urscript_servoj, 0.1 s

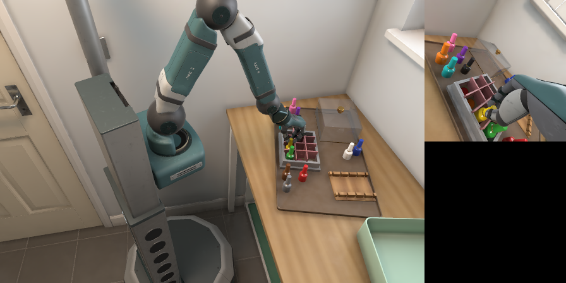R joints 18 21 137 -17 -1, 484 -126 93, 2 -2 -100, 95 -30 3, 6, tips 15 34 124, 21 53 125, 4 56 126. Torso joints 668. Base. Camera -179 -677 908, 36 61 -71, 85 -52 -2
servoj([0.3222, 0.3710, 2.3958, -0.3015, -0.0244])
rq_move(240)
set_thumb([0.015, 0.034, 0.124])
set_index([0.021, 0.053, 0.125])
set_middle([0.004, 0.056, 0.126])
set_torso([0.668])
set_base([0.000, 0.000, 0.0000])

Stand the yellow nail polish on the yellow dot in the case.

servoj([0.3221, 0.3713, 2.3961, -0.3026, -0.0246])
rq_move(255)
set_thumb([0.015, 0.042, 0.122])
set_index([0.020, 0.049, 0.124])
set_middle([0.004, 0.052, 0.124])
set_base([0.000, 0.000, -0.0001])
